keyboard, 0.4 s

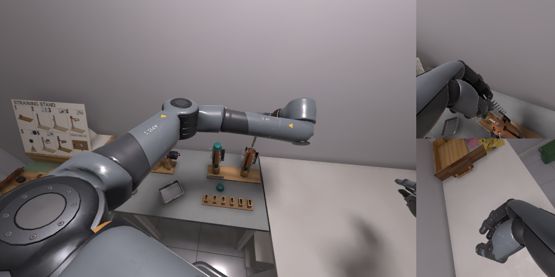R 589 416 213, 8 54 84, 69 58 -43, 17, tips 17 30 124, 25 64 124, 6 63 124, -13 40 66. L 216 436 482, 1 99 14, 70 9 -70, 1, tips 16 -38 124, 24 -57 124, 6 -56 125, -14 -43 56. Base. Camera 757, 0 70 71, 100 0 0

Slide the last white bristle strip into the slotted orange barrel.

L> d4 f9 w1 k1 q2 x1
